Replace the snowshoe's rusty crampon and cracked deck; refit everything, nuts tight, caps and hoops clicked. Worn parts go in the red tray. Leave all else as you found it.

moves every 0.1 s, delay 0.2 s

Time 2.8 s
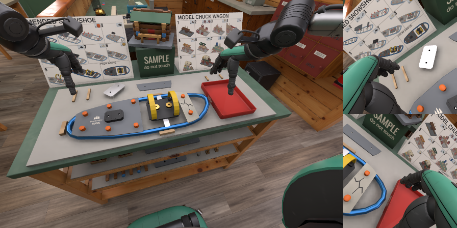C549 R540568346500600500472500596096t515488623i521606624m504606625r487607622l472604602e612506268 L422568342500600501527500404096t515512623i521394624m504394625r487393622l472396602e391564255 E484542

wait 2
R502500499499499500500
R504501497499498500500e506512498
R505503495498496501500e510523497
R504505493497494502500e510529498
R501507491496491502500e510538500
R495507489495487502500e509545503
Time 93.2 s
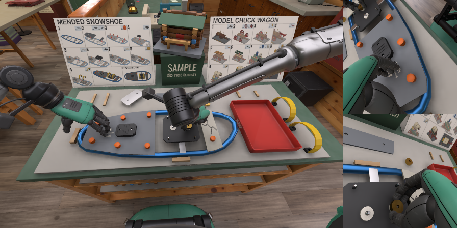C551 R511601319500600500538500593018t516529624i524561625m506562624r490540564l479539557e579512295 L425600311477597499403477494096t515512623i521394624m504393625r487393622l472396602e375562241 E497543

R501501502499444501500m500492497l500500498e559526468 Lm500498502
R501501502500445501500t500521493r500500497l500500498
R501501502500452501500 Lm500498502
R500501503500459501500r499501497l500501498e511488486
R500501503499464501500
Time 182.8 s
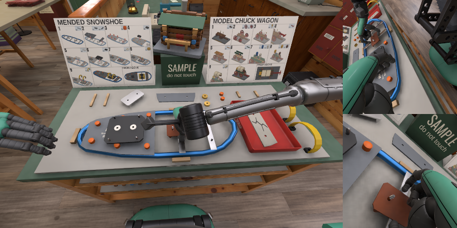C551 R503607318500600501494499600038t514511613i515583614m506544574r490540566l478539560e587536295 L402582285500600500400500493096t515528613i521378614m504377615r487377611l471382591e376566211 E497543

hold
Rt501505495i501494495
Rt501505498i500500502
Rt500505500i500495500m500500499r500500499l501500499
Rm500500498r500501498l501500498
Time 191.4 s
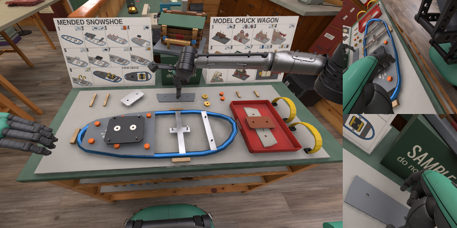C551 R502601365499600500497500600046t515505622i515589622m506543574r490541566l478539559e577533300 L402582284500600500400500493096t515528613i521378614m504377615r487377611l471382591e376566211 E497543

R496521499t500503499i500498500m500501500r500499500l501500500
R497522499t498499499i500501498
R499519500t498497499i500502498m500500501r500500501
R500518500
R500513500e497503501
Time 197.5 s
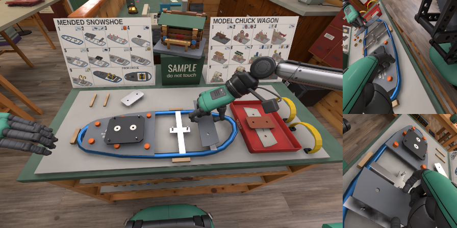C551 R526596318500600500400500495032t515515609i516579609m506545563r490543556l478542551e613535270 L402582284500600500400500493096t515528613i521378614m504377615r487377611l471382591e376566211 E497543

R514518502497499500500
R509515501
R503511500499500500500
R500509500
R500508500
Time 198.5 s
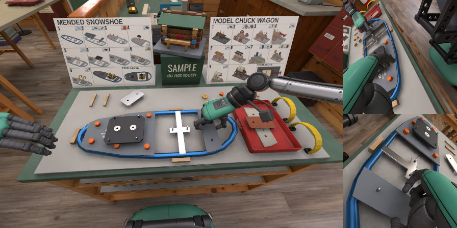C551 R532608319500600496400500494031t515516608i516579609m506545563r490543556l478542551e613538270 L402582284500600500400500493096t515528613i521378614m504377615r487377611l471382591e376566211 E497543

hold
Rt500512497i502488497
R500501500500499500500t500504499i501496499
R500501500500498500500t500499501i500500501
Rt499498502i499502502
R500501499500498499500t499498504i499503504
R500500499t499498504i500503505
R500493500500499500500t498495508i500506509m500500502r500499501l500499501
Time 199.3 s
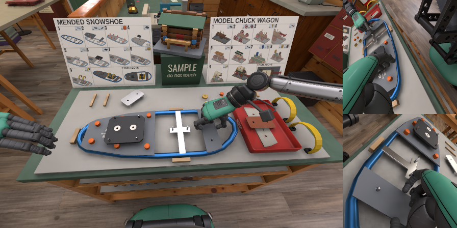C551 R532608319500600496400500492034t515514610i515580610m506545563r490543556l478542551e613538270 L402582284500600500400500493096t515528613i521378614m504377615r487377611l471382591e376566211 E497543

R500484500t498493509i500505508m500499505r500499502
R500474500t501494506m500498507r500498506l501499503
R500469500t501498502m500499507r500499504l501498506
R500477500t502500500m500500505r500497504l501499504
Rm500501503r500498503l500500503
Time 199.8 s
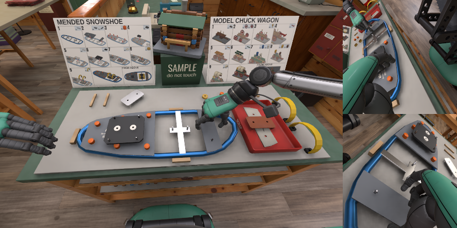C551 R532601319501600496400500491044t514506620i515588621m506543569r490541560l478541554e614536269 L402582284500600500400500493096t515528613i521378614m504377615r487377611l471382591e376566211 E497543

Rr500499503l500500502
Rm500500501
hold
Rt500498501i501503502m500500505r500501501l501500501
Rt500492503i503505504m499503522r500501501
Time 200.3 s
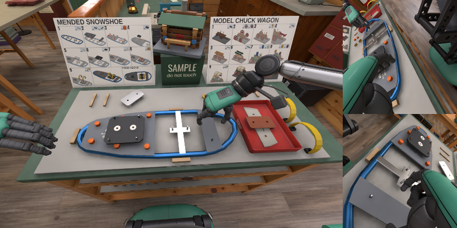C551 R532597319501600496400500491044t515506620i515588621m506543574r490539564l478540558e614535269 L402582284500600500400500493096t515528613i521378614m504377615r487377611l471382591e376566211 E497543

Rt502487503i505514503m498525542r500501501l500499501
Rt501486502i506513501m499549543r500500501
Rt500489500i506508500m501557527
Rt499494500i504504500m502536508
Rm501518501
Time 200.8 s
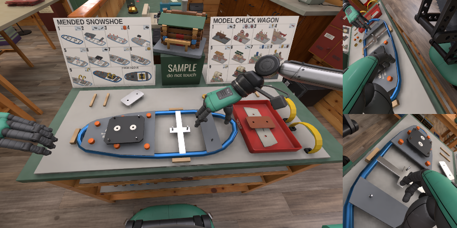C551 R532597319501600496400500491091t516490623i522603624m505588625r490540566l478539560e614535269 L402582284500600500400500493096t515528613i521378614m504377615r487377611l471382591e376566211 E497543

hold
Rm500504500
Rt499500500
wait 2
R497489502500504500500t500508502i500497501m500497500
R490479506500509500500t500514502i500492501m500491500
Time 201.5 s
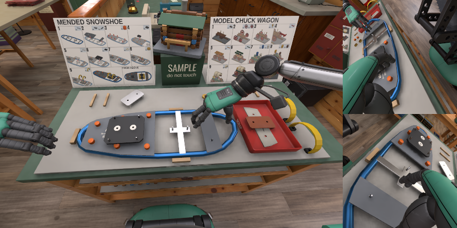C551 R532597319501600496400500491096t515488623i524605624m506607625r490540566l478539560e614535269 L402582284500600500400500493096t515528613i521378614m504377615r487377611l471382591e376566211 E497543

R473480515501515500500t500516501i500489501m500488500e491490514
R456489524501519500500t500512500i500489500m500488500e481490528
R446498531502519500500t500503500i500490500m500489500e470491538
R443502532502517500500t500502500i500497500m500495500
R443505532502515500500i500501500m501500500
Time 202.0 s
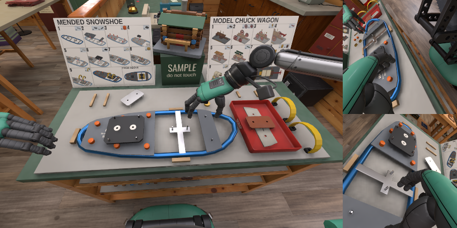C551 R519590326500600496401500514072t515505624i524592626m506593625r490540566l478539560e607531279 L402581284500600500400500493096t515528613i521378614m504377615r487377611l471382591e376565211 E497543

R443507531502514500500t500508500i500501500m500499500l501500499
R443507532502513500500t500501500i500499500m500498500l501500500e448495535
R443508532502512500500t500504500m500497500e446496530
R444509532502512500500t500497500i500497500m500499500e443497525
R444510532502513500500
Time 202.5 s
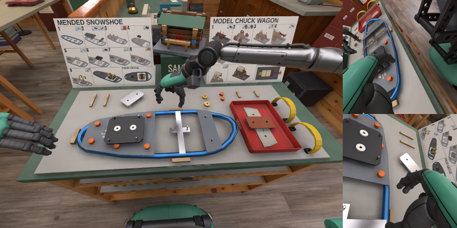C551 R490593342500600497407501538065t515509625i524590626m506588625r490540566l479539559e582529297 L402582284500600500400500493096t515528613i521378614m504377615r487377611l471382591e376566211 E497543

R443510532502513500500
R444510530502513500500
R450509527503512500500
R459508523503510500500
R476505514502506500500
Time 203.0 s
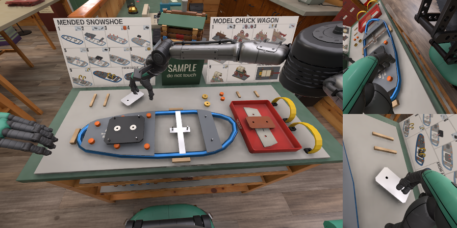C551 R461598358500600498418501557066t515507625i524587626m506587625r490540566l479539560e550533304 L402582284500600500400500493096t515528613i521378614m504377615r487377611l471382591e376566211 E497543

hold
hold
hold
R498510499501501500500e496500500
R496520498
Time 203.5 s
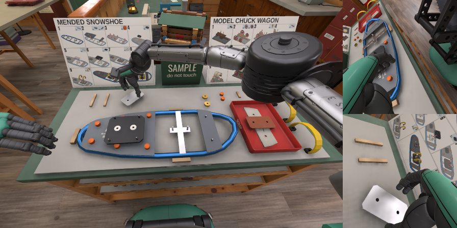C551 R453600363500600499422500563066t515507625i524587626m506587625r490540566l479539560e542535304 L402582284500600500400500493096t515528613i521378614m504377615r487377611l471382591e376566211 E497543

R497524498501500500500
R499519499
R501512500
R500504500
hold
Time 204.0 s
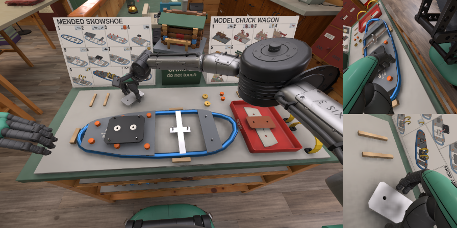C551 R452609362500600500423500563066t515507625i524587626m506587625r490540566l479539560e540539303 L402581284500600500400500493096t515528613i521378614m504377615r487377611l471382591e376566211 E497543

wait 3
Rt500504500i500497500m500495500
hold
Ri500496500m500495500
Rt500504500i500496500m500495500
Rt500504500i500496500m500495500
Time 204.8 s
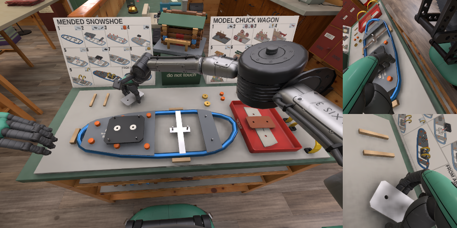C551 R452609362500600501423499563060t515509625i524585626m506583625r490540566l479539560e540539303 L402581284500600500400500493096t515528613i521378614m504377615r487377611l471382591e376566211 E497543

Ri500496500m500495500
Rt500504500i500495500m500501500
Rt500499500m500501500
Ri500495500
Ri500495500
Ri500495500
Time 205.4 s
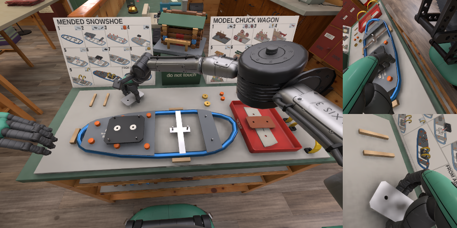C551 R452609362500600501423499563054t515511625i524579626m506580626r490540566l479539560e540539303 L402581284500600500400500493096t515528613i521378614m504377615r487377611l471382591e376566211 E497543

Ri500498500
Rt500505499i499498499m500498499r500501499l500500499
Rr500501498l500500498
Rt500505500i500497500m500497500r500500497
Ri500497500r500500497l500500498
Rl500501498
Rr499501498
hold
R501499500
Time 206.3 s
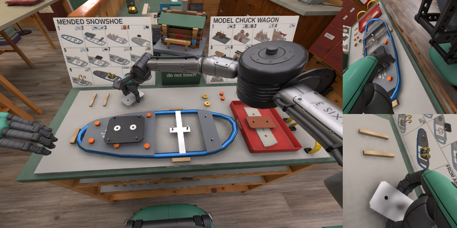C551 R452609362500600501423500563051t515512625i524578625m506579625r490541561l479540556e540539303 L402581284500600500400500493096t515528613i521378614m504377615r487377611l471382591e376566211 E497543

R501498500
R500495500
R499492500
R500490500
R500489500
R500487500
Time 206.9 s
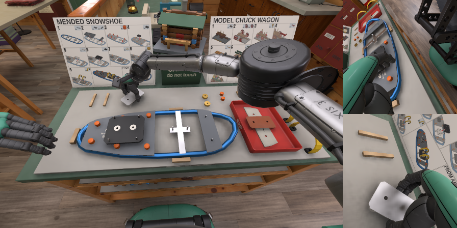C551 R452607362500600501423500563051t515512625i524578625m506578625r490541561l479540556e540537303 L402581284500600500400500493096t515528613i521378614m504377615r487377611l471382591e376566211 E497543

R500486499
R502484498500503500500
R505481496500509501500e507479501
R512480492500514500500
R520482486500517500500
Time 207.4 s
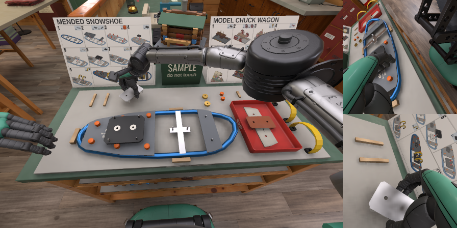C551 R453600362500600501426499567051t515512625i524578625m506578625r490541561l479540556e543532304 L402581284500600500400500493096t515528613i521378614m504377615r487377611l471382591e376566211 E497543

R528487480500517500500
R534490476499517500500
R537493473499516500500
R539495472499515500500e532480493
R539498471499514499500i500497500l500500499
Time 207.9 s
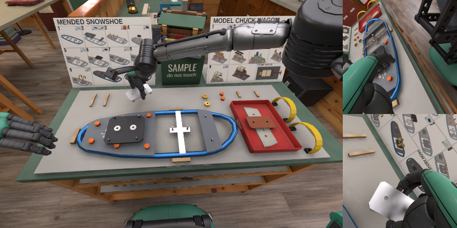C551 R467593351499600501449499586050t515513625i524578625m506578625r490541561l479540556e557519302 L402582284500600500400500493096t515528613i521378614m504377615r487377611l471382591e376566211 E497543

R539499472499514499500m500499499
R538500472499514499500
R538501472499513500500
R539503471499513499500e527493489
R539503471499514499500
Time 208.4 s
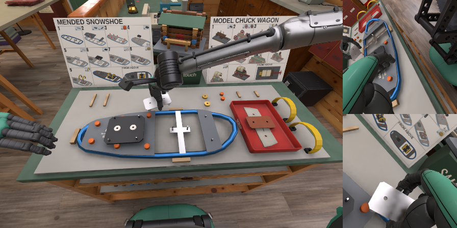C551 R487593337499600501471499596050t515512625i524578626m506577625r490541561l478540555e573513298 L402582284500600500400500493096t515528613i521378614m504377615r487377611l471382591e376566211 E497543

R536503473499514499500
R533504476499513499500
R525504482499509499500
R513502491
hold
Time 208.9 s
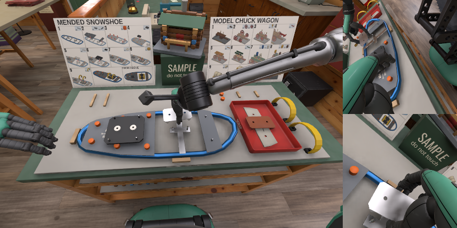C551 R504595324499600501493499600050t515512625i524578626m506577625r490541561l478540555e585513293 L402582284500600500400500493096t515528613i521378614m504377615r487377611l471382591e376566211 E497543

R500500500500501499500
hold
hold
hold
R500504494498500503500
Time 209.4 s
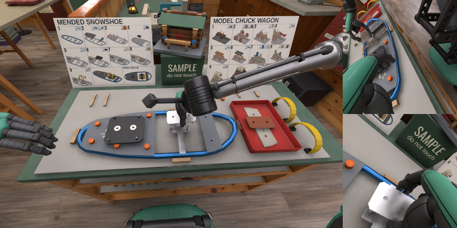C551 R505595324500600501495499600050t515512625i524578626m506577625r490541561l478540555e585513292 L402582284500600500400500493096t515528613i521378614m504377615r487377611l471382591e376566211 E497543

R500508489497500505500e506506498
R500511486497500506500e509505497
R500510488498500506500
R501511492498500504500
R500507498
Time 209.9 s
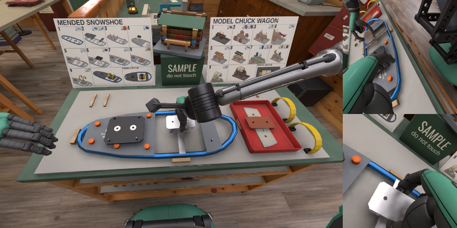C551 R504599319492600497495503600050t515512625i524578626m506577625r490541561l478540555e588515291 L402581284500600500400500493096t515528613i521378614m504377615r487377611l471382591e376565211 E497543

R500509499
R500509499
R500509500
R500508500
R500505500t502504500
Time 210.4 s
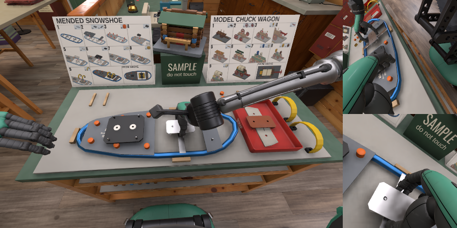C551 R504603318491599496495503600050t515512625i524578626m506577625r490541561l478540555e588518292 L402581284500600500400500493096t515528613i521378614m504377615r487377611l471382591e376565211 E497543

hold
hold
Rt501504500i500499500
R501504499499499500500t500501500
Rt500499500i500501500
R501504500499498500500t500499500i500502500m500502500
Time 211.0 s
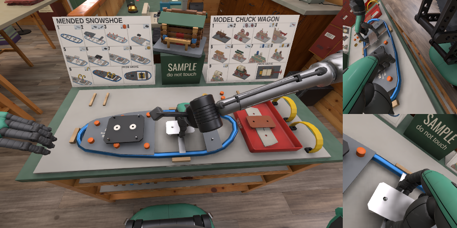C551 R504604318490600497494502600051t515511625i524577625m506577624r490541561l478540555e588518292 L402581284500600500400500493096t515528613i521378614m504377615r487377611l471382591e376565211 E497543

Rt500498500i500503500m500503500
R500502499t500498500i500504500m500504500
R500498499498499500500t500495500i500510500m500509501r500500501l500500501
R500492500t500495500i500513500m500512502r500500502l500500502
R500483501t500497500m500511502l501499503e503488496
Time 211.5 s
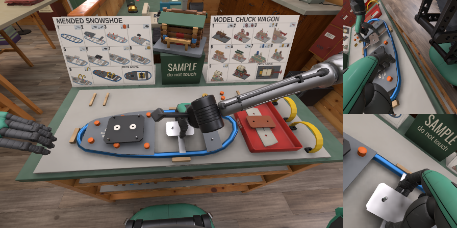C551 R504603318490599497492502600058t515508625i524581625m506580624r490541561l478540555e588518292 L402581284500600500400500493096t515528613i521378614m504377615r487377611l471382591e376565211 E497543

R500478500i500502500m500504501r500500502e502486494
R500483499r500500502
Rm500498500r500500502l500500501
Rl500500501
Rr500499501
